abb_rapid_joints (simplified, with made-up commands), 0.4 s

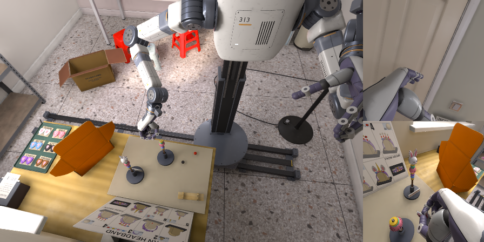R joints -34 55 0 123 9 -64 117, 377 -413 161, 34 27 -90, 37 -92 -14, 0, tips 18 37 106, 19 52 108, 6 46 63, -10 42 56, -21 41 51. L joints 59 16 -22 122 30 -88 84, 571 42 678, 42 -78 -46, -91 -34 -25, 96, tips 15 12 123, 21 -106 124, 4 -106 125, -13 -107 122, -28 -104 102. Torso joints 897. Base. Camera 833 -199 1032, -54 -8 -84, -7 100 -5
T_ROB_R: MoveAbsJ [-33.9,55.0,0.4,123.2,8.8,-63.7,117.0], v10, fine, tool0;
T_ROB_R: g_MoveTo 0.0;
T_ROB_R: Set_thumb [17.7,36.7,105.9];
T_ROB_R: Set_index [19.1,51.7,107.7];
T_ROB_R: Set_middle [6.3,45.5,62.8];
T_ROB_R: Set_ring [-9.6,42.1,56.0];
T_ROB_R: Set_little [-21.4,41.5,51.1];
T_ROB_L: MoveAbsJ [59.3,15.8,-22.2,121.9,29.7,-88.4,83.9], v10, fine, tool0;
T_ROB_L: g_MoveTo 96.0;
T_ROB_L: Set_thumb [15.0,12.0,123.1];
T_ROB_L: Set_index [21.1,-105.7,124.2];
T_ROB_L: Set_middle [4.0,-106.2,125.3];
T_ROB_L: Set_ring [-12.6,-106.9,121.5];
T_ROB_L: Set_little [-28.2,-104.4,102.2];
Set_torso [897.0];
Set_base [0.0,0.0,0.0];

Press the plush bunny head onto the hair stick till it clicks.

T_ROB_R: MoveAbsJ [-45.7,61.4,9.1,124.9,9.4,-43.0,112.7], v150, fine, tool0;
T_ROB_R: Set_thumb [17.8,40.6,104.5];
T_ROB_R: Set_index [19.6,47.6,105.3];
T_ROB_R: Set_middle [6.3,44.7,63.4];
T_ROB_R: Set_ring [-9.7,42.3,55.7];
T_ROB_R: Set_little [-21.1,41.5,51.0];
Set_base [0.0,-0.1,0.0];
